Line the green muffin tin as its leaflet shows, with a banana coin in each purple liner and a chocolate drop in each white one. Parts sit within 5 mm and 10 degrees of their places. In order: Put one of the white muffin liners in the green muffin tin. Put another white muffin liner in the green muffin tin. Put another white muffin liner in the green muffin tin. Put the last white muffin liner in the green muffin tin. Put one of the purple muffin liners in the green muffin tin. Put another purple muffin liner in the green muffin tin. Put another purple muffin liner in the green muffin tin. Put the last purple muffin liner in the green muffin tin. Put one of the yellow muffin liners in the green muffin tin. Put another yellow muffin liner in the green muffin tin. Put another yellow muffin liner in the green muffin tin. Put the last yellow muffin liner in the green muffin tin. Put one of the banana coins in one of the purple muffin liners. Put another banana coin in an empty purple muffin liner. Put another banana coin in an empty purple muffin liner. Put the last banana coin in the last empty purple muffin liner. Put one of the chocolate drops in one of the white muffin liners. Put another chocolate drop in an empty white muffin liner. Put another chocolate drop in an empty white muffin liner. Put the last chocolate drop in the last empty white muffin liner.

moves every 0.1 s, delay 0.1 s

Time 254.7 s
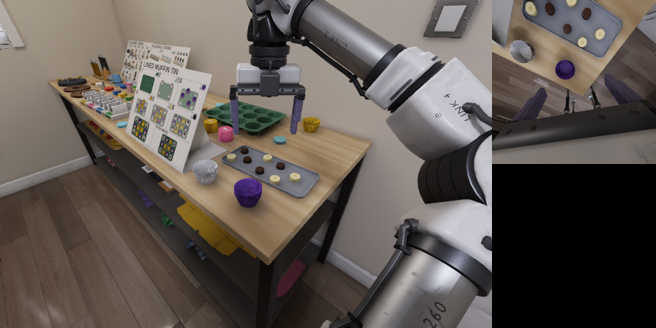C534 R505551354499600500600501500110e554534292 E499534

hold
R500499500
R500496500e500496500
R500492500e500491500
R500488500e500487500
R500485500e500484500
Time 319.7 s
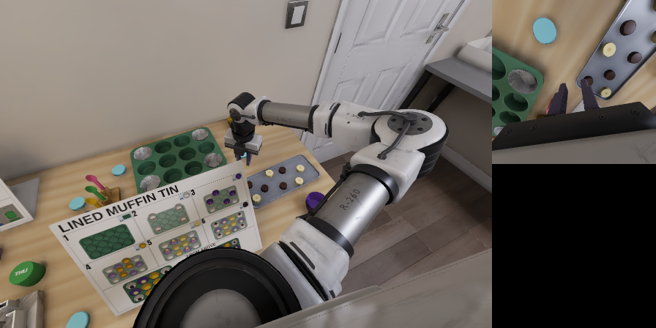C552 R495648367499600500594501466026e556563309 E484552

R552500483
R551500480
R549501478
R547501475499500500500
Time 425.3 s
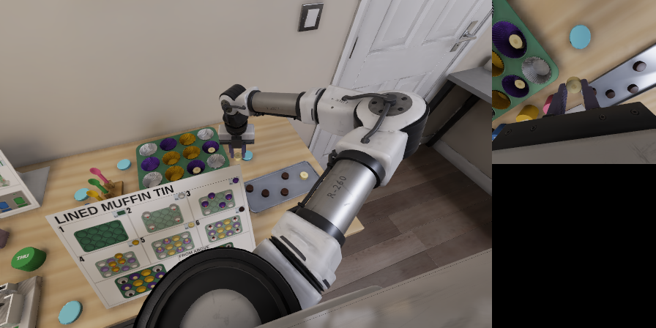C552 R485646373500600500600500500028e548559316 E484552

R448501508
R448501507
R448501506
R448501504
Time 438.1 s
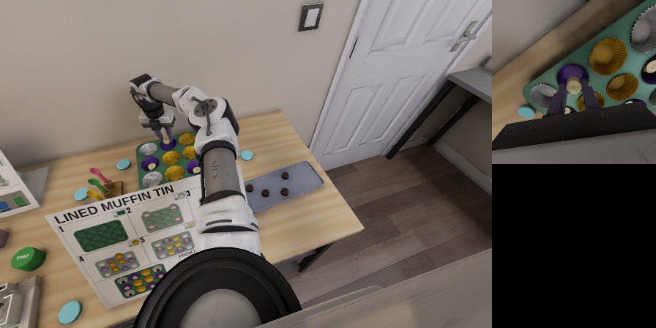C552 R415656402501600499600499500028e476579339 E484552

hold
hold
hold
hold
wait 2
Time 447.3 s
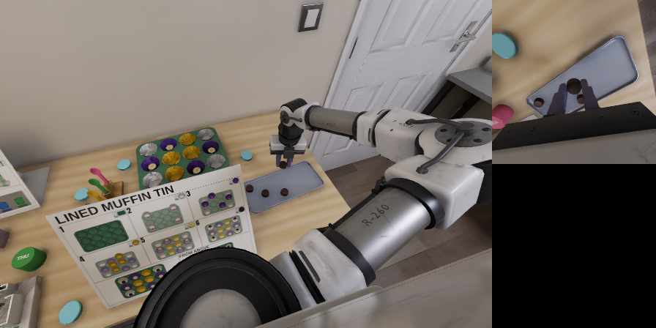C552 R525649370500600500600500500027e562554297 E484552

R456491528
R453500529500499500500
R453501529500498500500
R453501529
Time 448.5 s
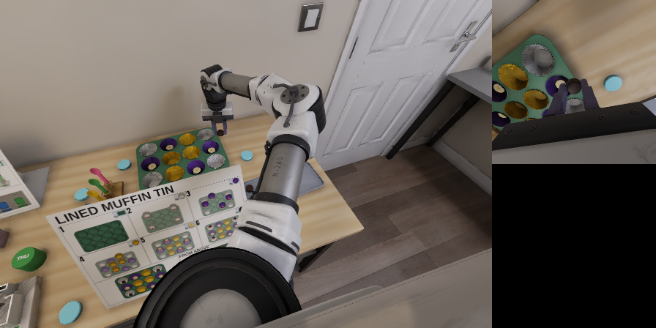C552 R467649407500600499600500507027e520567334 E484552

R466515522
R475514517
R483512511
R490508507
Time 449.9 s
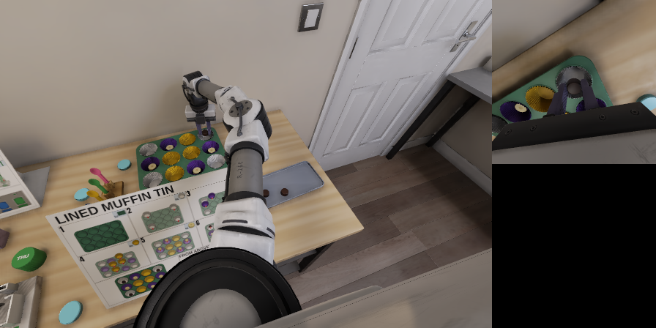C552 R452662417500600500600500507027e495581340 E484552

R500514500
R500509500
R500505500
R500503500500500500503
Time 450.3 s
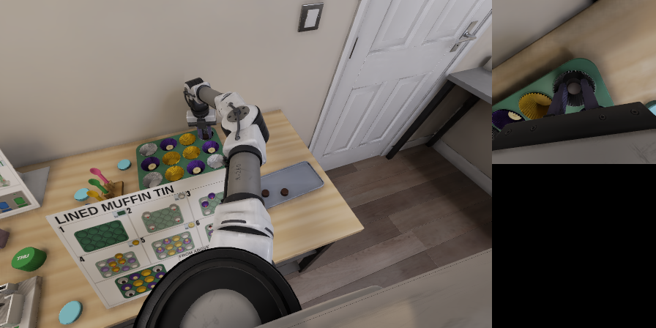C552 R452666417500600500600500507027e494584340 E484552

hold
hold
hold
R500500500500500500497
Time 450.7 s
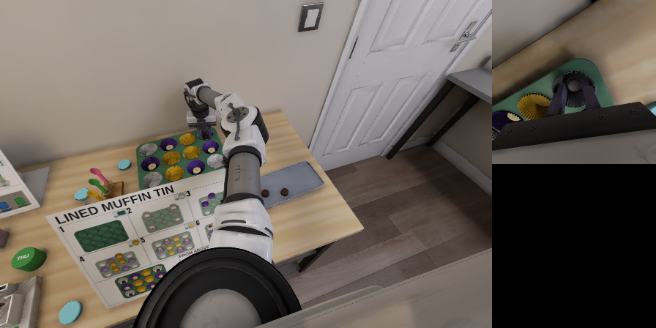C552 R452667417500600500600500507030e494584340 E484552

hold
hold
hold
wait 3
R500492500
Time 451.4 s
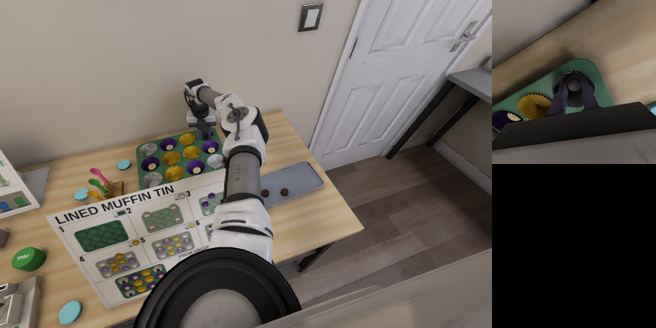C552 R452667417500600500600500507027e494584340 E484552

R501484500
R503477498
R507474494
R517476486e531474496
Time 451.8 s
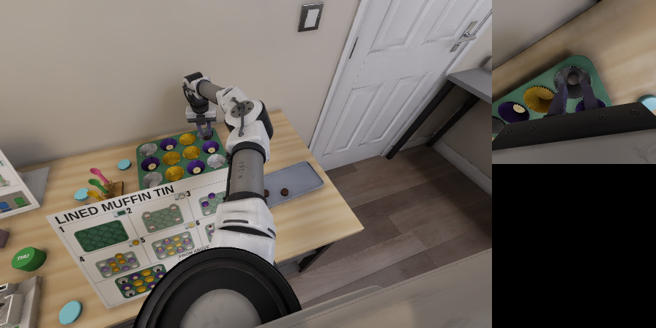C552 R453658415500600500600500507027e498578340 E484552

R527480477499500500514
R535484470
R540488466
R542493463
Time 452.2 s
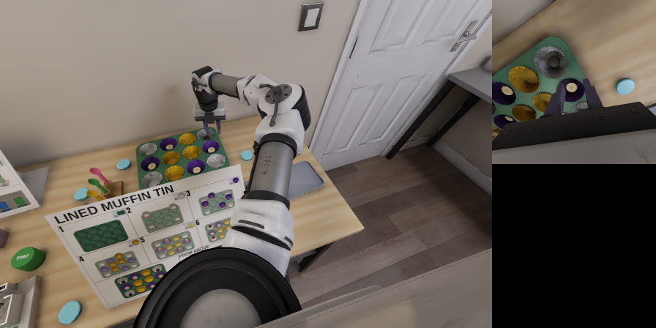C552 R465650405500600500600500507040e513568336 E484552

R542496463
R542499463
R543500463
R543499463
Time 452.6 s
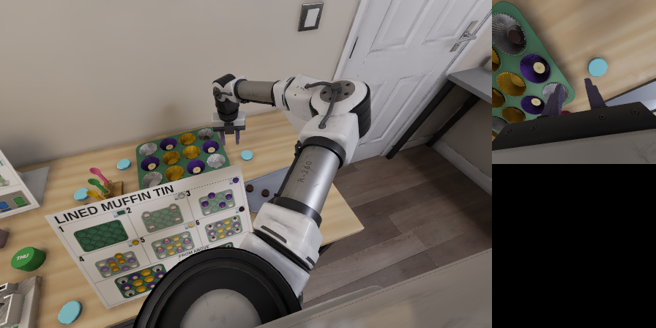C552 R485649387500600500600500507041e540559322 E484552

R542499464
R542499464
R542500464e529485464
R542499464e527486462
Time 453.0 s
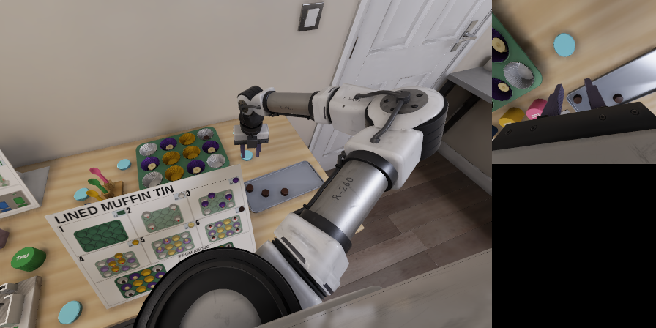C552 R503648371499600500600501507041e555553306 E484552

R541500463e532502458
R541502464e531508456
R540505466e524502457
R533515471e516502468
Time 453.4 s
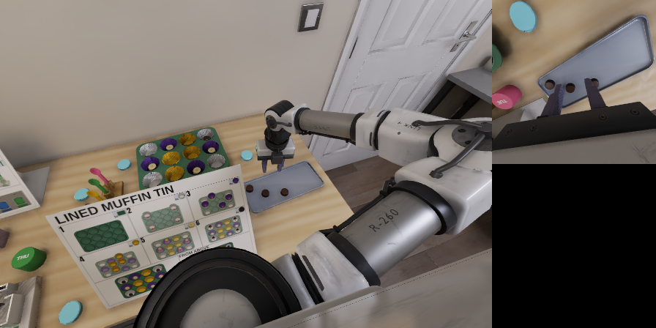C552 R519649357499600500600501507041e565553292 E484552

R525524478e512509479
R516525487
R508521493
R503513497
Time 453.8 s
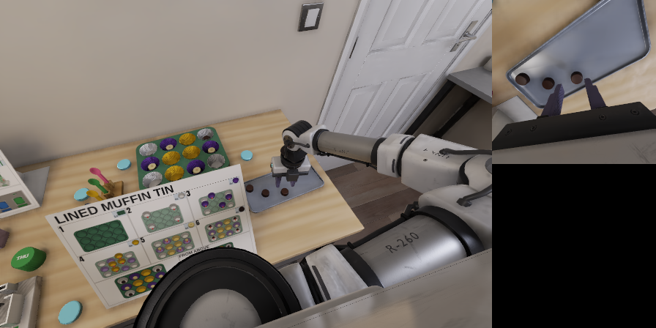C552 R529659348499600500600501507041e571557281 E484552

R502508498
hold
hold
hold
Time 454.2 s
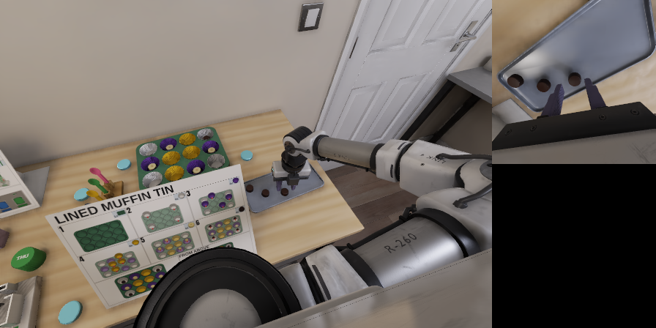C552 R529661348500600500600501507041e571558281 E484552

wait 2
R501507501500500499500
R501514501
R500515500
R500511500
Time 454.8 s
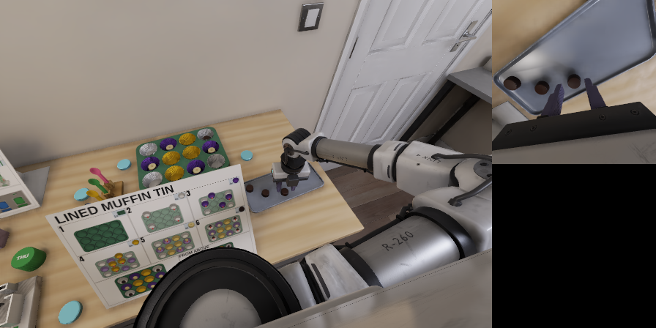C552 R529665348500600500600500507041e571561283 E484552

R501507500
R501504500
R500502500
hold
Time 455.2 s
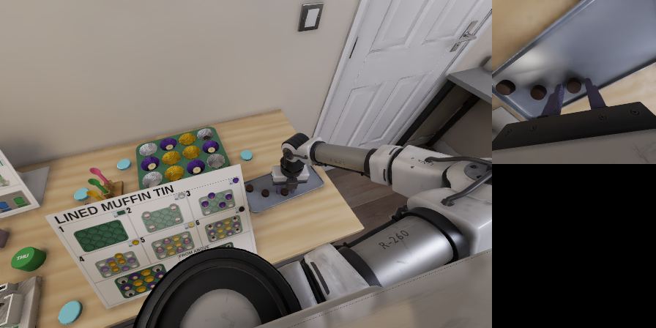C552 R530667348500600500600500507041e571562283 E484552

hold
R500500500500500500484
hold
hold
hold
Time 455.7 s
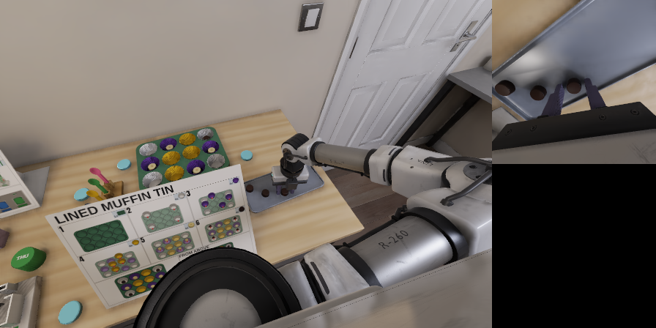C552 R530668348500600500600500507033e571562283 E484552

hold
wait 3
R500493500
R499485501
R497476502
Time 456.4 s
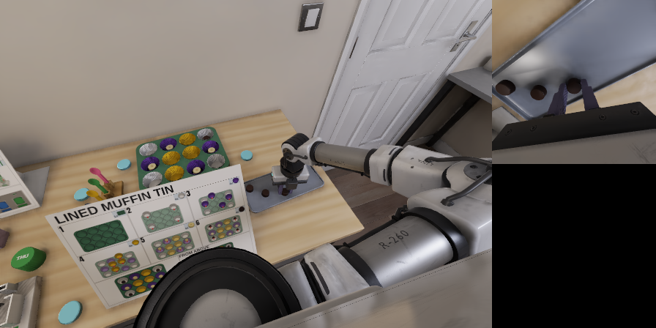C552 R530665348500600500600500507027e571560283 E484552

R493470505
R486464510
R477463515
R468474521
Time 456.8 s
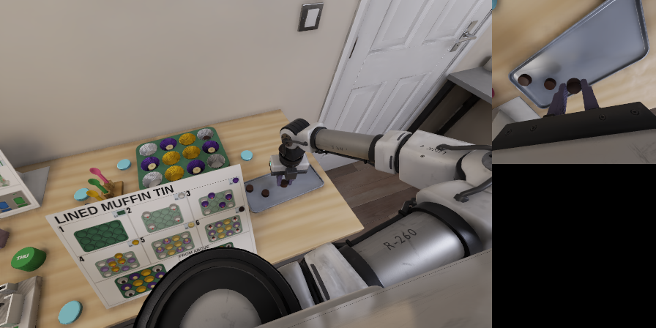C552 R525651352500600500600500507027e568552285 E484552

R460487526
R456496528
R455500527
R455500525
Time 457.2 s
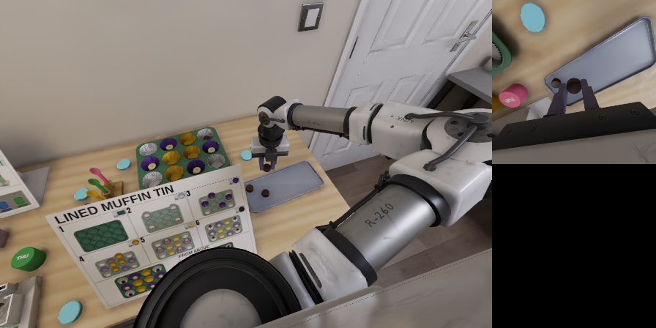C552 R508646363500600500600500507027e559553301 E484552

R454500524
R454501524
R454501523
R453500521
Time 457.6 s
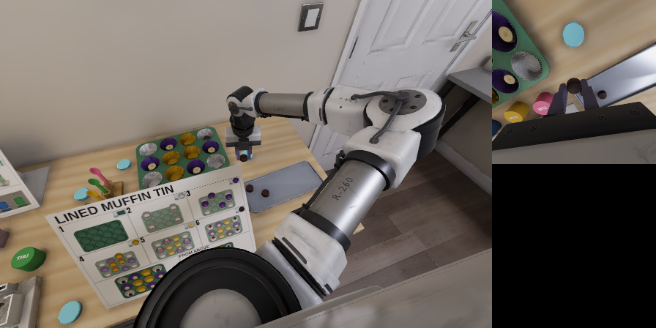C552 R490646372501600499600500507027e549556313 E484552

R452500519
R451500518
R451500517
R451500516
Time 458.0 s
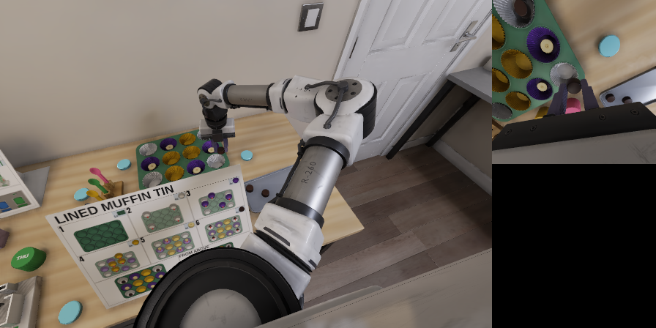C552 R467647382501600499600500507027e530561329 E484552

R451500515
R450500513
R450500512
R449500511
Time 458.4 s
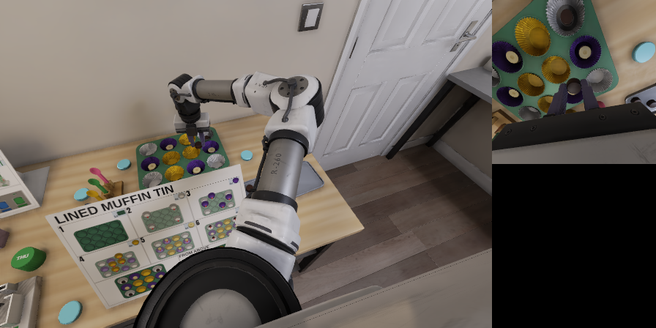C552 R445647388501600499600499507027e511565337 E484552

R449500510
R449500508
R448501507
R449504506
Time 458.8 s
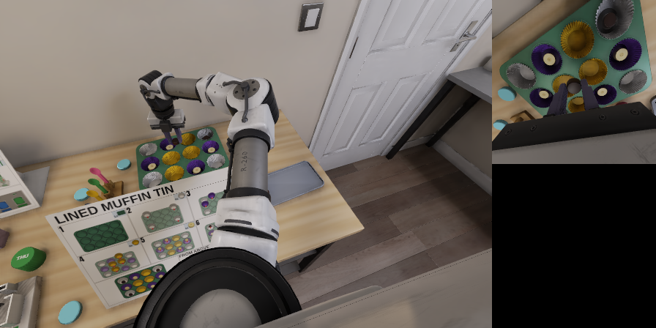C552 R423647393501600499600499507027e489569340 E484552

R451508505
R457515503
R464520502
R475519502
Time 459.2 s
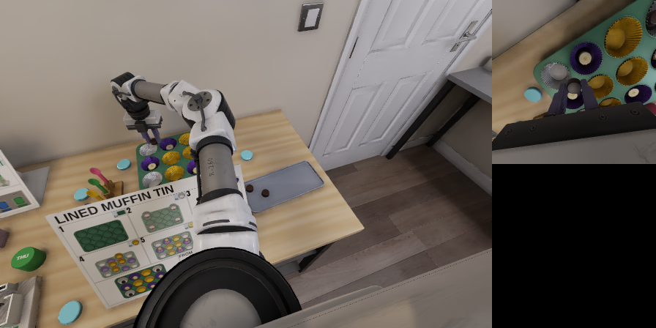C552 R403652395501600499600499507027e468577338 E484552

R484515501
R491509501
R495505501
R498502500
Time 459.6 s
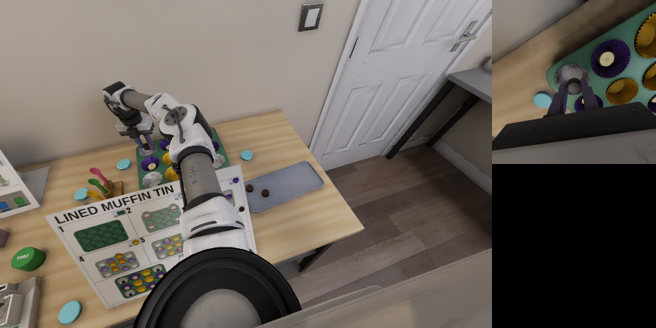C552 R396657395501600499600499507027e461581336 E484552

R499501500
hold
R500500500
hold
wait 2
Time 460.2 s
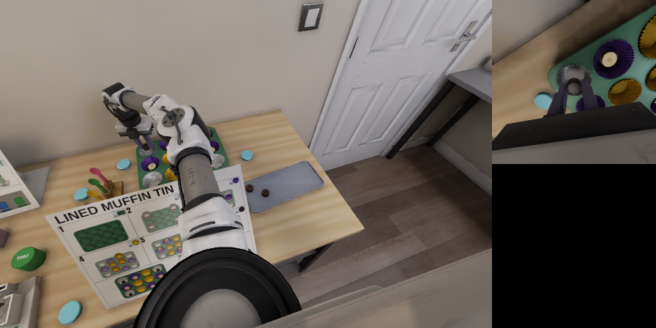C552 R396658395501600499600499507027e461581336 E484552

hold
Re499492500
Re497487499
Re494482498
Re492478497
